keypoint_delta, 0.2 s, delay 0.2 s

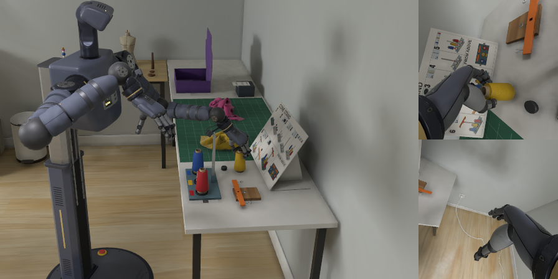R -160 654 1439, 0 100 0, 96 0 -26, 96, tips 15 -12 123, 21 106 124, 4 106 125, -13 107 122, -28 104 102. L 171 1031 2054, 20 94 28, -80 -1 59, 37, tips 15 -20 124, 24 -73 125, 6 -72 125, -10 -41 62, -21 -39 56. Base. Camera 1903, 1 42 91, 100 -2 0

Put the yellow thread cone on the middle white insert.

L500498500512500491488500508t504465489i498519496m499517494r500499497l500499497 B500500500
